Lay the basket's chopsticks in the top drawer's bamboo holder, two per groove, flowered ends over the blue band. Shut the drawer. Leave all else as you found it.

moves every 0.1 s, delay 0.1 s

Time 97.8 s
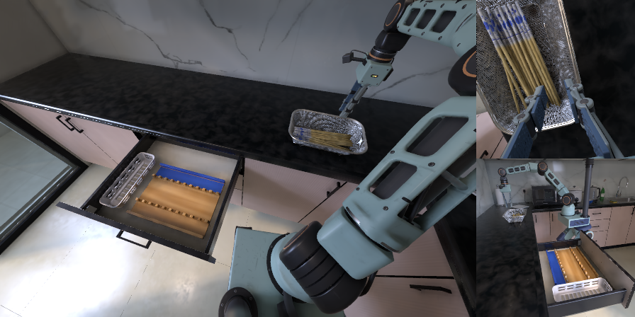C554 R604598379500600499532501595031e581521295

R473511480498497500500e493486484
R468513477497497501500
R466514475497497501500
R468514477497497501500
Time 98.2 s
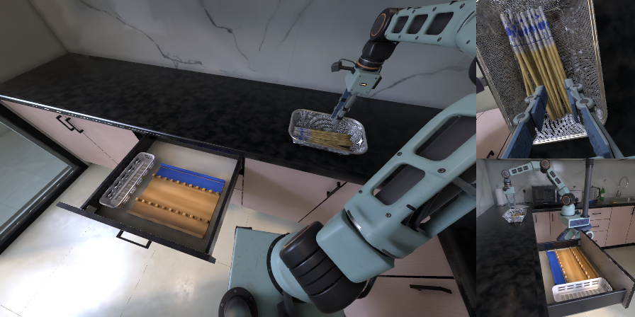C554 R592603371499600495529505596031e577515289

R475511480497497501500
R483507487
R491504494499499500500
hold
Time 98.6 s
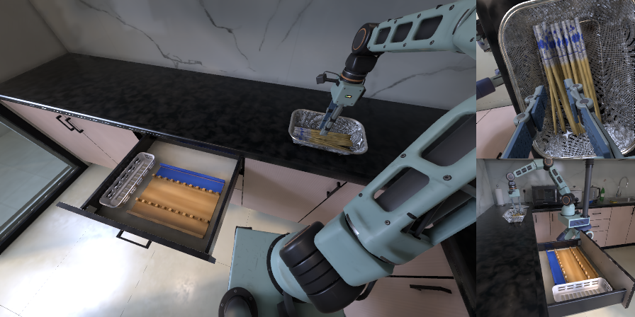C554 R583607363499600493525507596031e573511285

hold
hold
R496506501503500500492
R493513502506500499500
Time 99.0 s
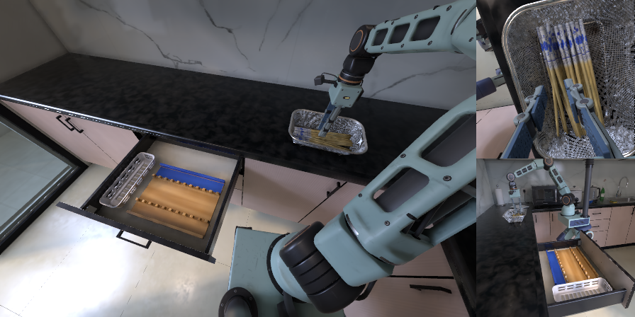C554 R583608364499600493525507597031e573511285

R494516501505500499500
R497515501
R500513501501500500500
R500511500
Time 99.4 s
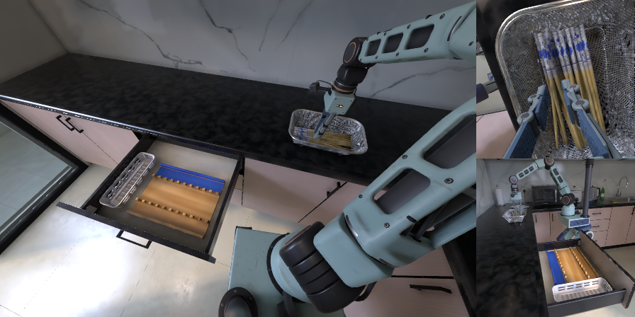C554 R580614364500600498525502597023e573511285

R500509499
R500508500
hold
hold
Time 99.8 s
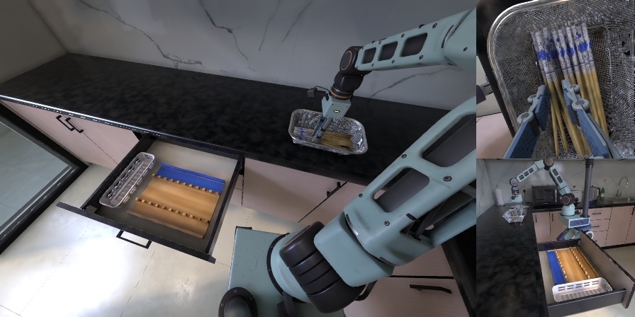C554 R580618364500600499525501597023e574512285

R500500500500500500477
hold
hold
hold
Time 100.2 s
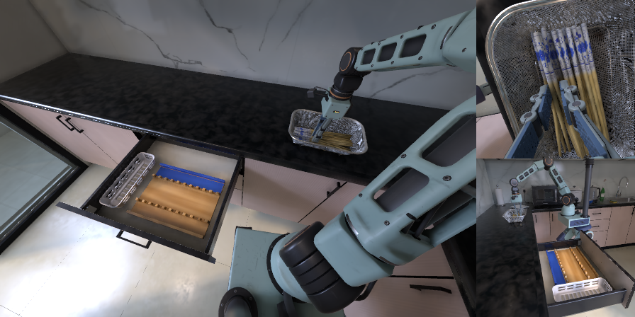C554 R580618364500600499525501597013e574512285

hold
hold
hold
hold
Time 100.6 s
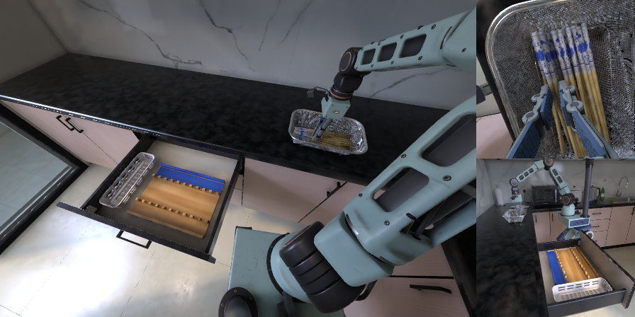C554 R580618364500600499525501597013e574512285

hold
hold
hold
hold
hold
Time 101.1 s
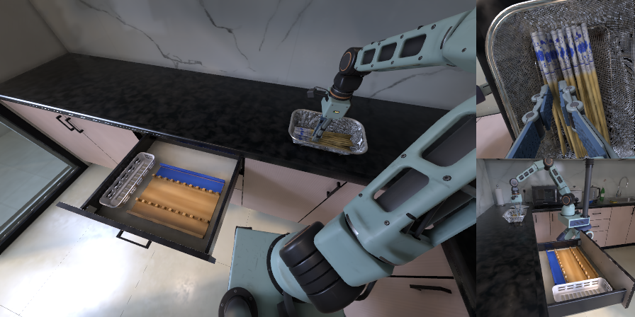C554 R580618364500600499525501597013e574512285

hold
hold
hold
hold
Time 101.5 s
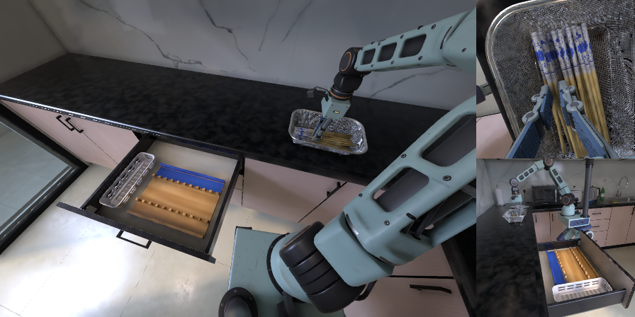C554 R580618364500600499525501597013e574512285

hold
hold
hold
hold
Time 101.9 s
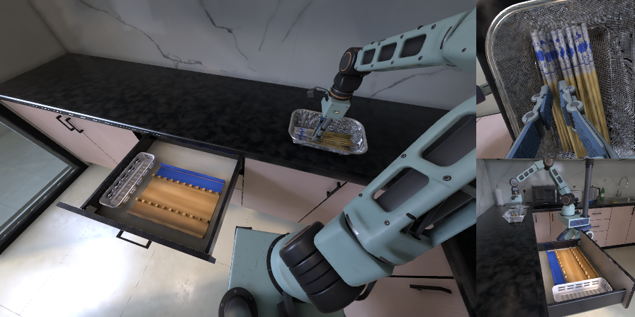C554 R580618364500600499525501597013e574512285

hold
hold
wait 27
R500498500
R500488500
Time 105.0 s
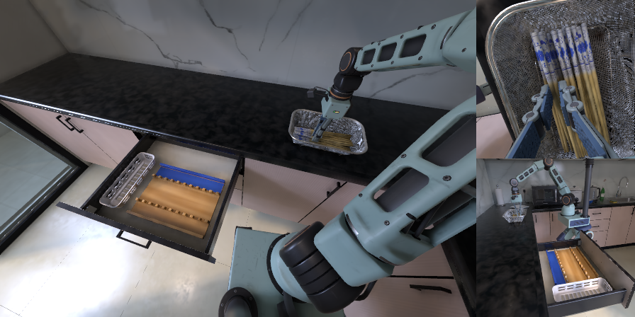C554 R580618364500600499525501597013e574511285

R500477500
R501469501
R505468504
R514471511
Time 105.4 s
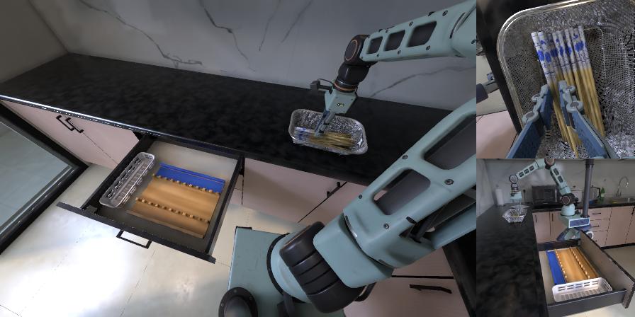C554 R581608364501600499525501597013e571509283

R523478517
R531487523
R536494527e523523523
R537498528e522526525
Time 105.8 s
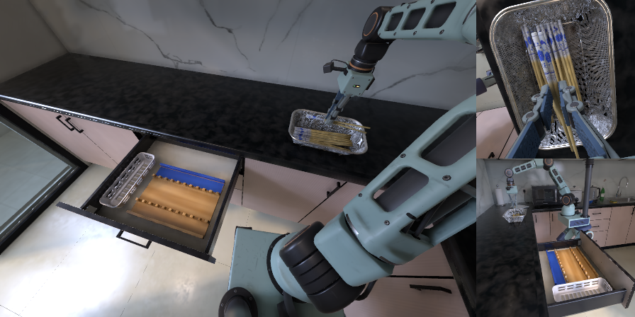C554 R594599374500600498525502597013e578516290

R536499526
R528499521
R519500515
R510499507
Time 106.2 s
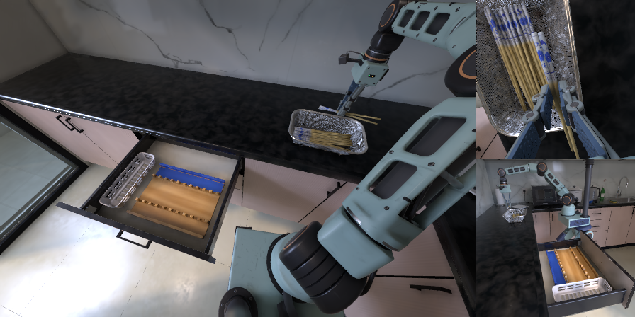C554 R605598382500600498525502597013e583525299

R503500502
hold
hold
hold
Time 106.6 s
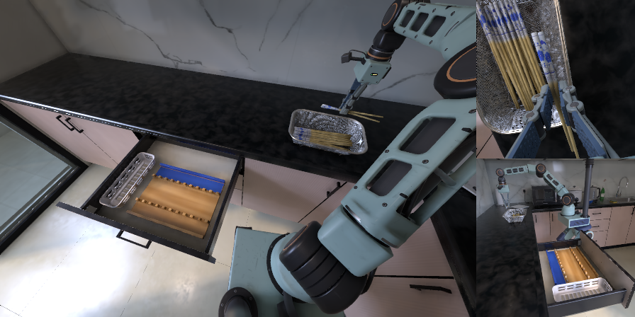C554 R607598383500600499525501597013e584526300

hold
hold
hold
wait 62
R486500502500503500500
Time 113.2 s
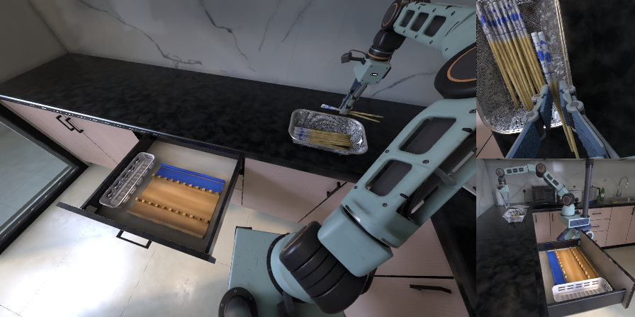C554 R607598383500600499525501597012e584526300

R470500503500507499500
R452500504499511499500
R441500504499513499500
R436501505499514499500
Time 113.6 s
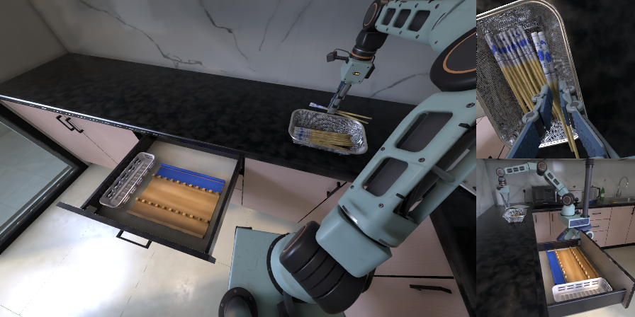C554 R588598385502600498539501592012e575520300

R436501504500515500500
R435501505500515501500e478494506
R436500505499514500500e479497509
R435501504499515500500e476498511
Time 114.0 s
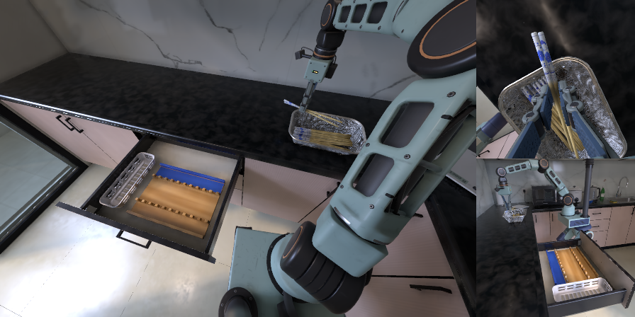C554 R560599388502600497558501581012e565517303

R435502503499515500500e475498510
R435502501500515500500e474499510
R436502498500515499500e474499509
R436503494499516500500
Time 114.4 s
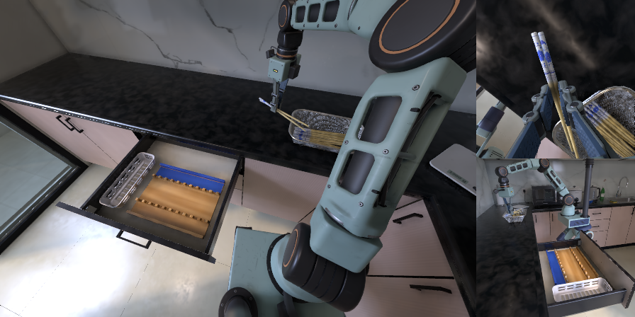C554 R528600388503600496577500564013e553516307

R436504492499516500500
R437505489499515500500
R436505485499516500500
R438506481499516500500
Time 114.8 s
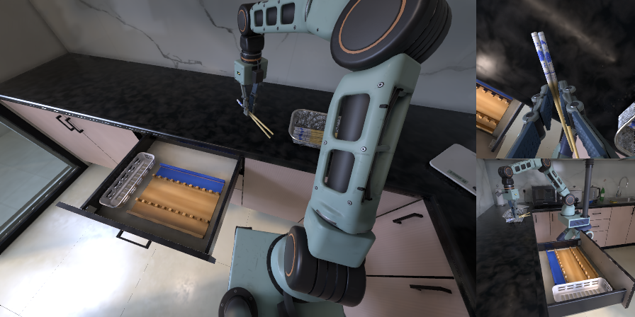C554 R501602383502600494590501544013e541517310

R439506479500516500500
R439506476500516500500
R442507474499516500500
R442508473499516500500e476504502
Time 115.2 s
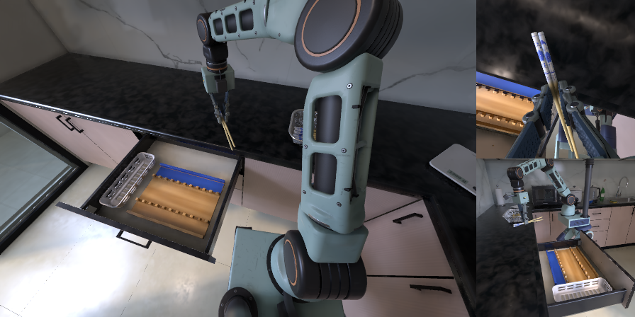C554 R478605374501600494597500524013e529517310

R442508473499515500500
R442508473499515500500
R442509472499516500500
R442512473499515501500
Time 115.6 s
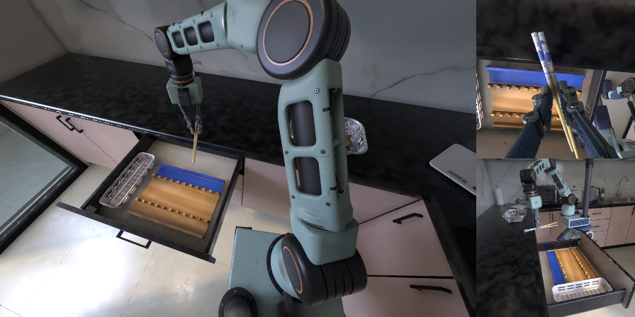C554 R452608362500600492600500501013e516520311

R444516475499514501500
R446521477499513500500
R450525479500511500500
R458527484500508501500
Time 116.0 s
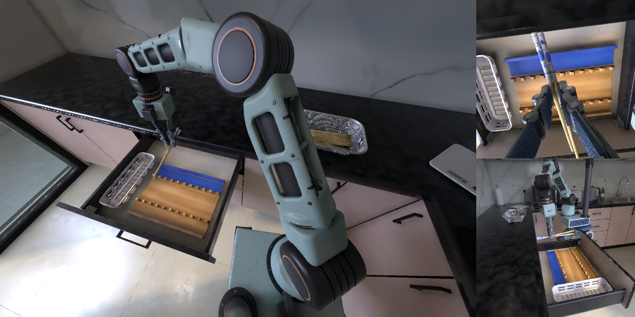C554 R429617352499600491598499482013e501527312

R465528487500506501500
R470530490500505501500
R472532491500504500500
R474534493500503500500
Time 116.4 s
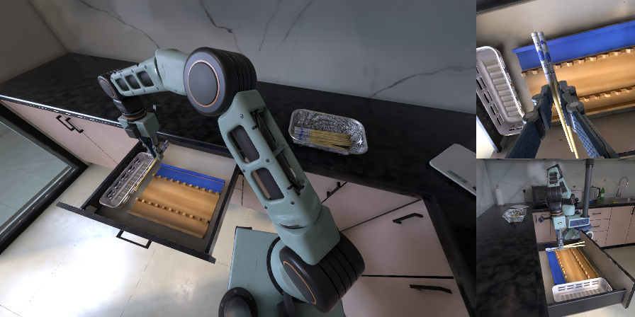C554 R414630347498600490597499474013e489537313

R475537493
R478538495501501501500e482527505
R479539496
R480539497
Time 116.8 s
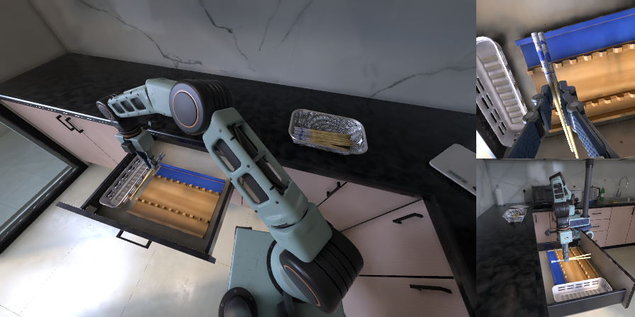C554 R403649344498600491596499472013e480549314

R481539497
R484533497
R488525497
R493513499
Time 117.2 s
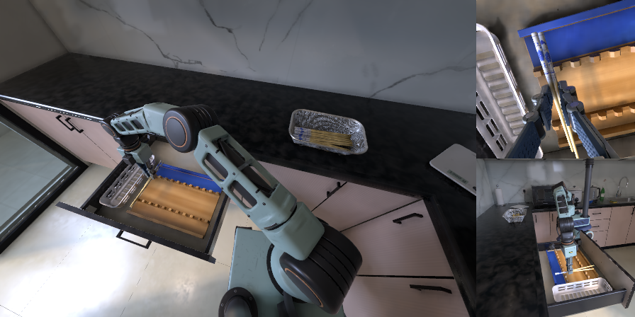C554 R397661344498600491596500472013e473561314

hold
R500500500
R501500500
hold
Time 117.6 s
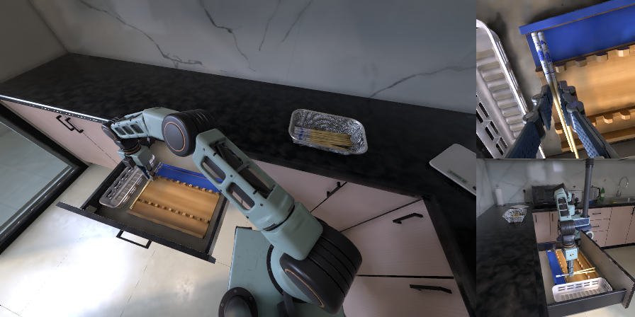C554 R397662343497600491596500472013e473562314

hold
hold
hold
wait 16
R500508499
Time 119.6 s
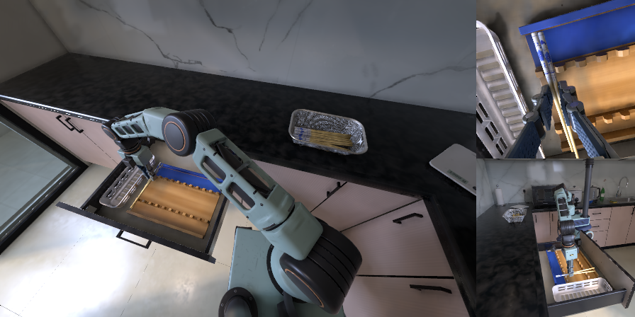C554 R397662343497600491596500472013e473562314

R499516499
R499517499
R500512499500500500510
R500507499500500500505
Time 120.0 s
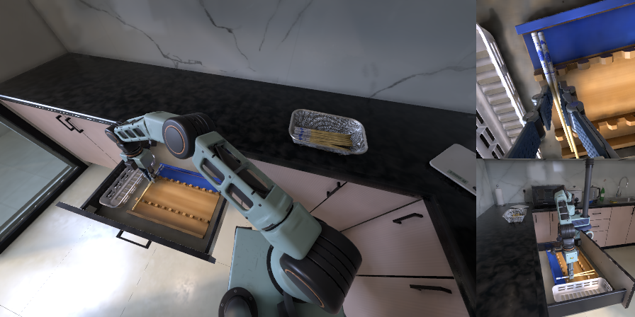C554 R396668343498600491596500472013e471566314

hold
hold
hold
hold
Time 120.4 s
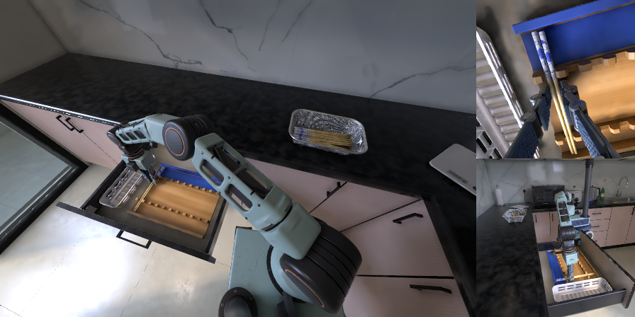C554 R396669343498600491596500472018e471566314

R501486501
R504471502500499500514
R514459503500495500500
R525455504500492500500
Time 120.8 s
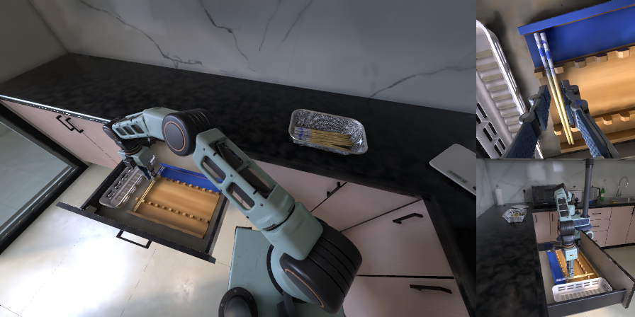C554 R399658344498600491597500475031e475558314

R532450504500490500500
R535447504500489500500e534456502
R538449505500488499500e536460500
R541452507500488499500e536463498
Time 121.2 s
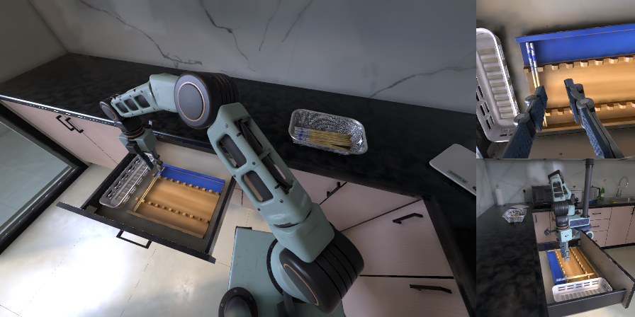C554 R414637345499600492600501491032e489538314

R545456509500487500500e538466496
R549461512500486500500e539469495
R552468514500485499500e539474495
R555473516500484499500
